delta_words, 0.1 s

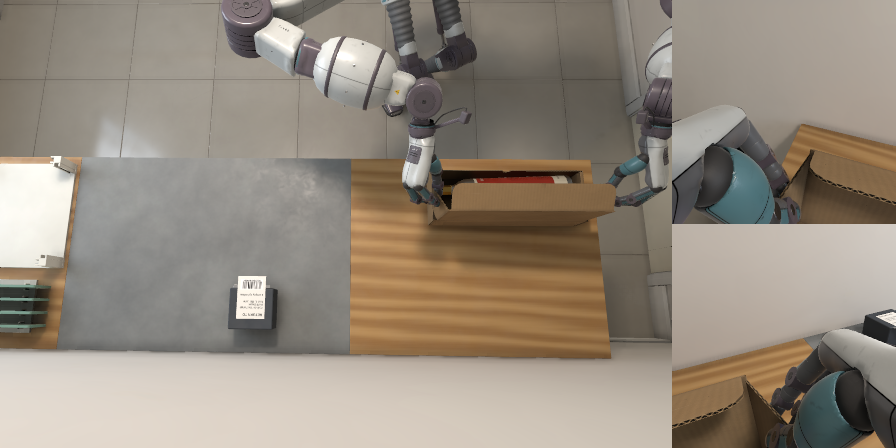R 225 1059 280, 45 81 -37, -59 -4 -81, 2, tips 24 44 154, 35 71 157, 7 61 151. L 671 1056 274, -46 82 -35, -56 4 83, 2, tips 24 -47 153, 25 -73 157, 8 -64 152. Base. Camera 1234, -2 98 19, 100 2 0

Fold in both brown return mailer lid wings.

R right 12 away 8 ccw 7 close 1t498502499i499499499m499503500 L left 10 away 8 tipnear 1 cw 8 tipleft 1 close 1t498500499i499502499m500498500 B500500500
